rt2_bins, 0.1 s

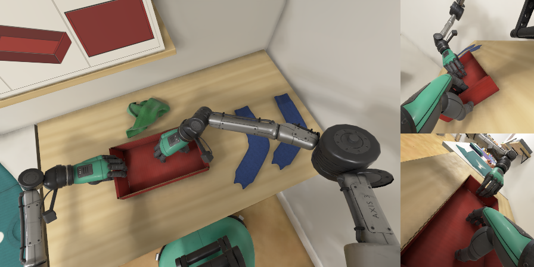R 507 -40 17, 1 0 -100, 4 100 1, 75, tips 15 2 125, 21 92 126, 4 93 125, -13 95 122, -28 95 107. L 508 165 27, -2 -31 -95, 5 95 -31, 15, tips 16 -36 123, 21 -65 126, 3 -66 125, -13 -66 121, -28 -65 109. Base. Camera 300 -54 676, 35 -14 -93, -38 -93 0

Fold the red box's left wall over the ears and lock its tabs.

0 128 128 128 128 128 128 61 128 128 128 128 129 128 128 128 128 128 128 128 128 128 128 128 128 128 128 128 128 254 128 128 128 128 129 128 128 128 128 128 128 128 128 128 128 128 128 128
